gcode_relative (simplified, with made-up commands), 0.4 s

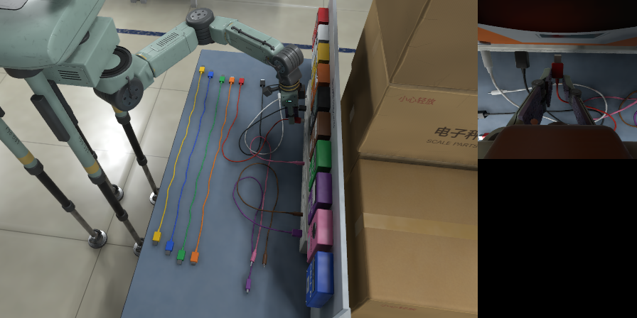R 765 102 66, 17 1 -99, 2 -100 0, 19. Base. Camera 693 -717 975, -8 56 -82, 99 14 0

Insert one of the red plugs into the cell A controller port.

G91 G1 X9.6 Y-0.3 Z-1.2 A-0.3 B-0.9 C0.0 S0.1
